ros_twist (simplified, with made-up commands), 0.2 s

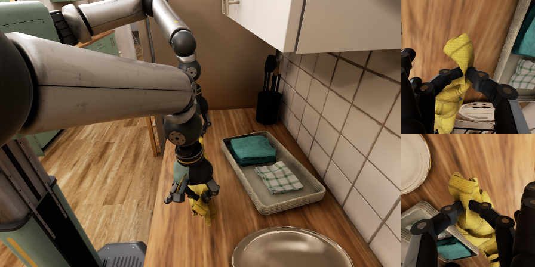R 514 -148 1075, 10 9 -99, -96 27 -7, 3, tips 0 -14 145, 23 84 143, 0 6 147, -23 78 145. L 520 129 1089, 9 -8 -99, 97 24 7, 0, tips 0 5 144, 23 -78 145, 0 -12 145, -23 -78 145. Base. Camera 524 -529 1524, 0 84 -55, 100 -3 -4

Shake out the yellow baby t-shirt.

right_twist: {linear: {x: -0.013, y: -0.003, z: 0.045}, angular: {x: -0.01, y: -0.04, z: 0.00}}
right_gripper: {position: 0.000}
right_thumb: {thumb_x: 0.000, thumb_y: 0.000, thumb_z: 0.000}
right_index: {index_x: 0.000, index_y: 0.000, index_z: 0.000}
right_middle: {middle_x: 0.000, middle_y: 0.000, middle_z: 0.000}
right_ring: {ring_x: 0.000, ring_y: 0.000, ring_z: 0.000}
left_twist: {linear: {x: -0.011, y: 0.002, z: 0.040}, angular: {x: -0.01, y: -0.04, z: 0.00}}
left_gripper: {position: 0.000}
left_thumb: {thumb_x: 0.000, thumb_y: 0.000, thumb_z: 0.000}
left_index: {index_x: 0.000, index_y: 0.000, index_z: 0.000}
left_middle: {middle_x: 0.000, middle_y: 0.000, middle_z: 0.000}
left_ring: {ring_x: 0.000, ring_y: 0.000, ring_z: 0.000}
cmd_vel: {linear: {x: 0.000, y: 0.000}, angular: {z: 0.00}}
